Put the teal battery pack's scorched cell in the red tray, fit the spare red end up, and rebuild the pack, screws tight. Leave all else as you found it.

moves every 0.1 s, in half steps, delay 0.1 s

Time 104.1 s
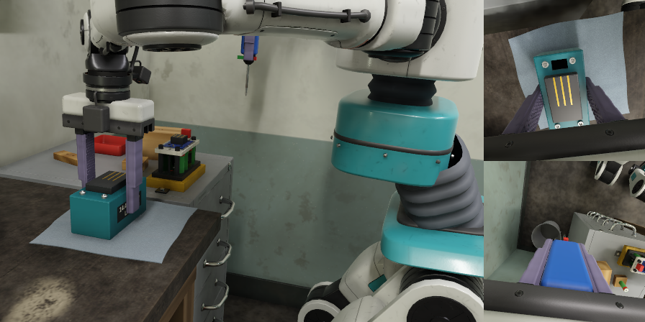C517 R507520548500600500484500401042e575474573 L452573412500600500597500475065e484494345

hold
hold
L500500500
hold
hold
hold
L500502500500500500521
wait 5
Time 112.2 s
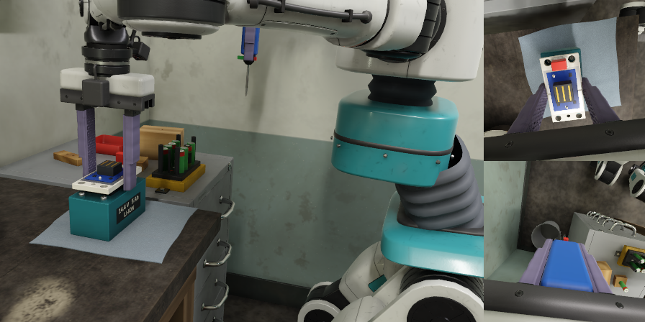C517 R507520548500600500484500401042e575474573 L452563411500600500598500478063e485492344

hold
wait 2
L500496500
L500490500
L501470501
L502452509
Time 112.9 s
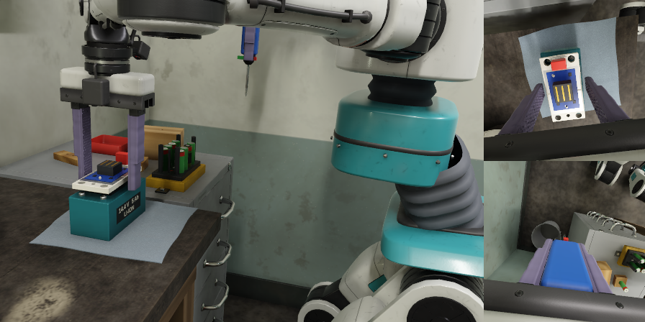C517 R507520548500600500484500401042e575474573 L452562411500600500598500478072e485491343

L511456536
L520470570
L525486588499502499500
L526496595e461486573
L528500594
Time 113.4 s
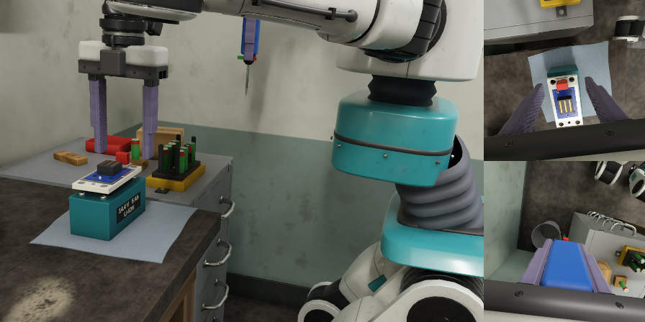C517 R507520548500600500484500401042e575474573 L456553427500600500597500477072e477487357

L526498595
L526500595
L526500595501502501500
L528500594
L528500594503502500500
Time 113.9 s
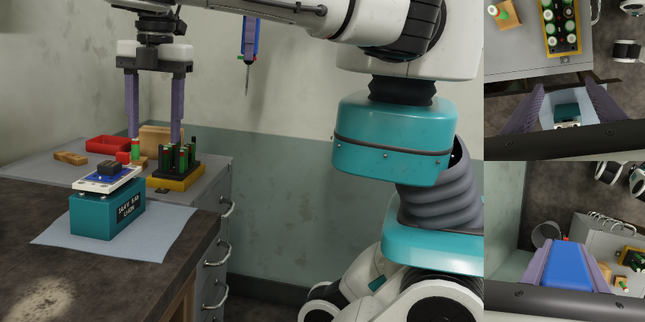C517 R507520548500600500484500401042e575474573 L464553453500600499597500477072e470486381

L525500591
L524500583e501490579
L519500563e504492561
L513498542
L506498522
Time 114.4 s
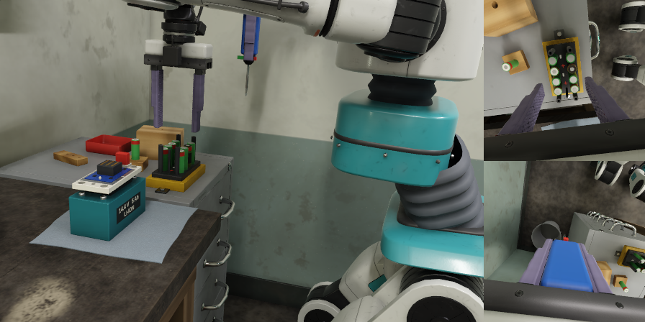C517 R507520548500600500484500401042e575474573 L470553475500600500597500476072e470485400

hold
hold
hold
L504504496483502505460
L510510493464502508460
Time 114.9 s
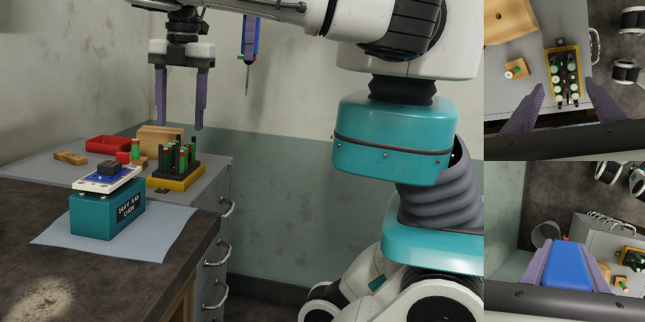C517 R507520548500600500484500401042e575474573 L471553476499600499597500476072e471485404

L513512494450500513460
L515514492443500514466e549490626
L515522492451500512500e551494607
L512530495466500510500e545500580
L503536497484500506500e527502545
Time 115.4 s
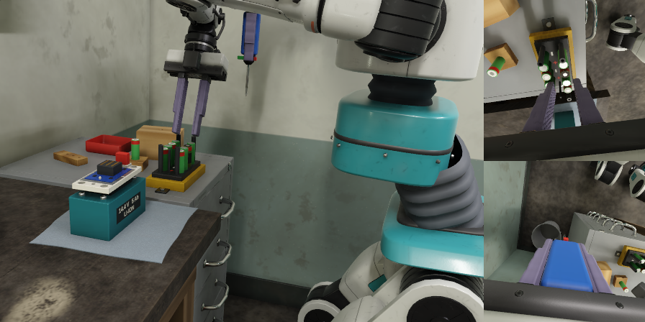C517 R508520548500600500484500401042e575474573 L475558474490589456597499476032e483483432

L500538500
L500536500
L500538497499502499500
L500518500
hold
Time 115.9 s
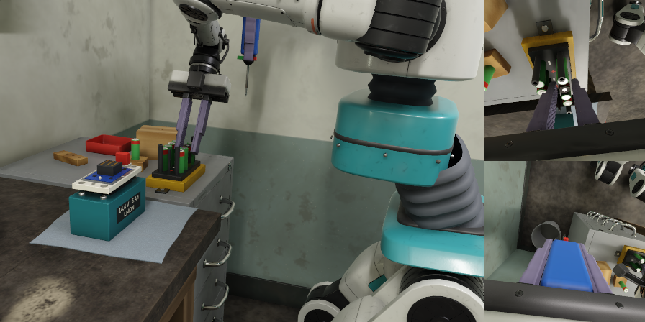C517 R507521548500600500484500401042e575474573 L475567474488586451597500475025e484487435

L500500500
hold
L500500500500500500488
hold
hold
hold
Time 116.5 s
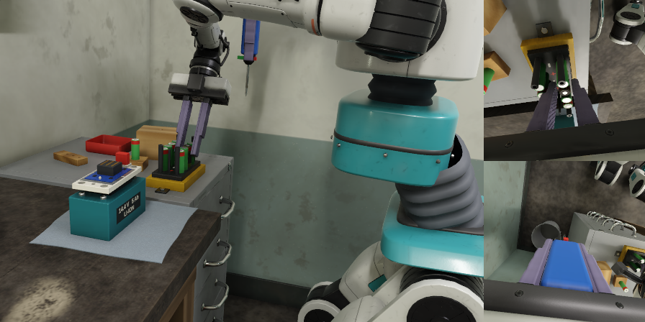C517 R507520548500600500484500401042e575474573 L475567474487587451597500475025e484487435

hold
hold
L500498500
L500486500500500500494
L500474500
L500468500
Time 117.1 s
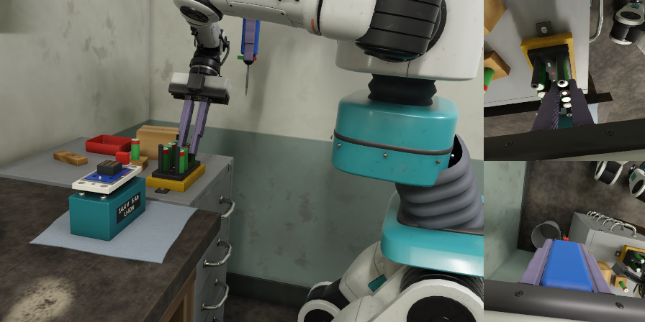C517 R507520548500600500484500401042e575474573 L475565474487587451597500475017e484485435

L501464499
L500452500
L500444500e506462497
L501452499e510456499
L500468500e509468498
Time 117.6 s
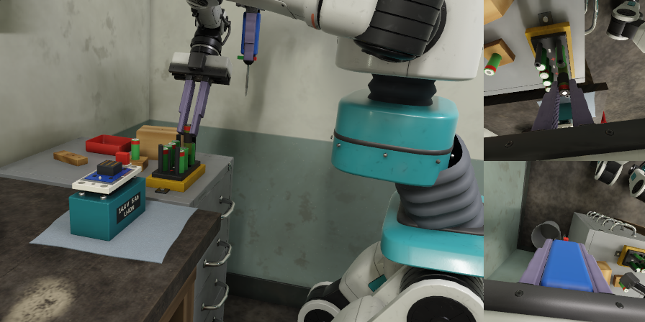C517 R507520548500600500484500401042e575474573 L475553474487587452597500475017e485476434

L500484500
hold
hold
hold
L500472500
L496448504504496502500e509462492
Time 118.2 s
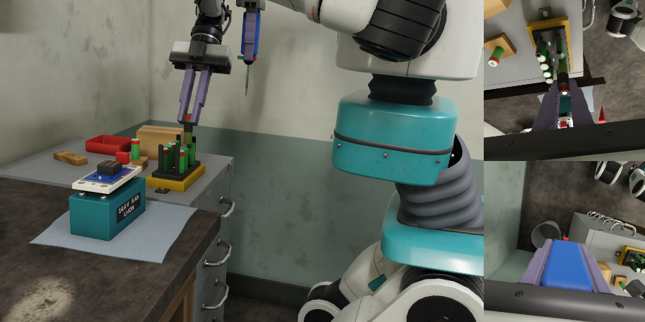C517 R507520548500600500484500401042e575474573 L475550474487586451597500475017e486474434

L476458521521484505500e504454478
L455484540539472511500e489470464
L441508551549466513500
L438520556552464513500
L438526556552464513500e467516449
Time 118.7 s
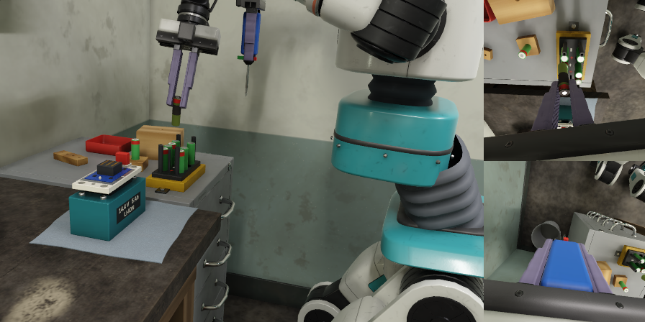C517 R507520548500600500484500401042e575474573 L465544483488596476599512499017e482468425

L438526556552464515500
L436524555552464515500
L433522555553464514500
L433522555553464514500
L435520553553464514500
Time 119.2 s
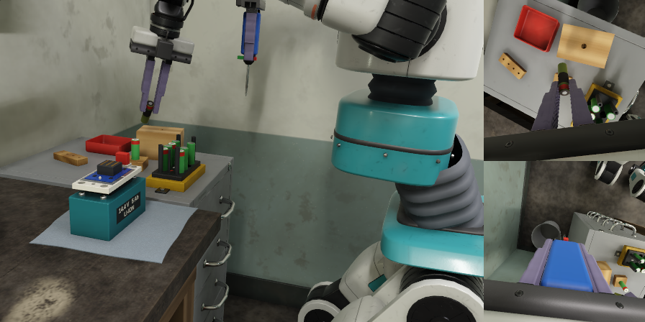C517 R507520548500600500484500401042e575474573 L447551499476595518590515540017e475473413

L436518552550464514500
L439516546547468514500
L456512537538476512500
L473508524525484507500
L487504512512492505500
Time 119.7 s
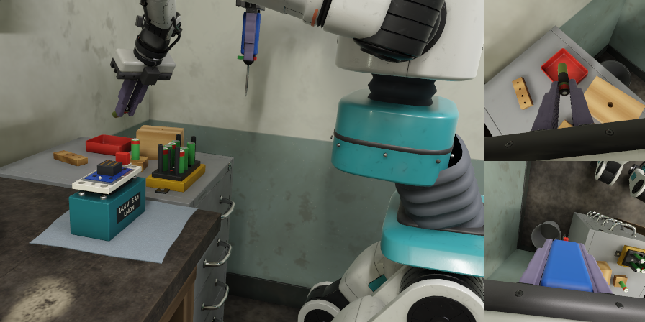C517 R507520548500600500484500401042e575474573 L431555511457579545574501568017e473479410

hold
L500500500
hold
L499504501
L490520509
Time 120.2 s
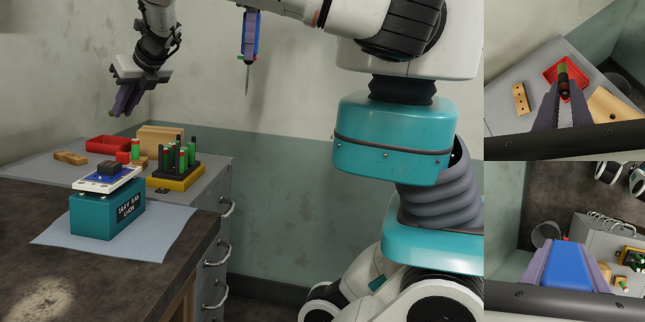C517 R507520548500600500484500401042e575474573 L430555512455576546572500569017e473480410

L479538522
L471556531
L468564534
L476558524
L486546515
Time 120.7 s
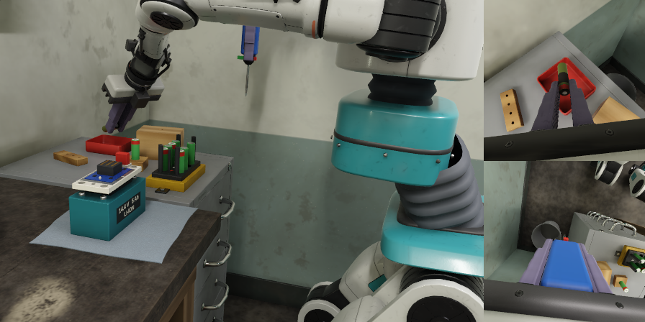C517 R507520548500600500484500401042e575474573 L423570519456577546572500569017e475492420

L493536507
L496530504
L499516501
L500504500
hold
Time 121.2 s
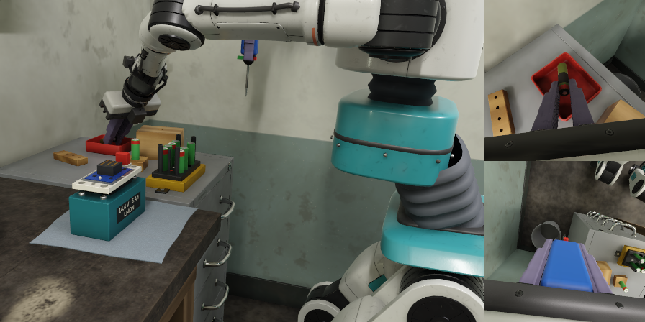C517 R507520548500600500484500401042e575474573 L422576520455576546572500569017e477497423

hold
L500500500500500500510
hold
hold
hold
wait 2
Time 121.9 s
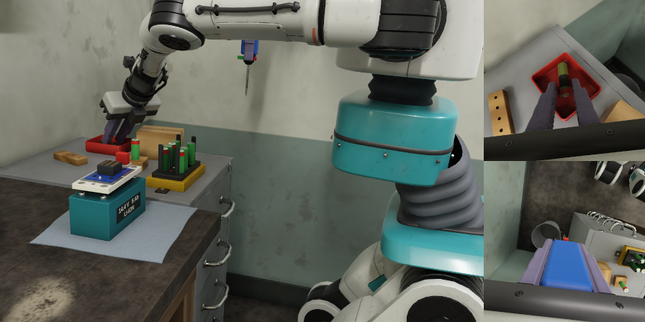C517 R507520548500600500484500401042e575474573 L422576520455576546572500569027e477497423

L503486497
L507462493e492466488
L512438484499504499500e489446472
L520424471492512497500
L528436459485526495500
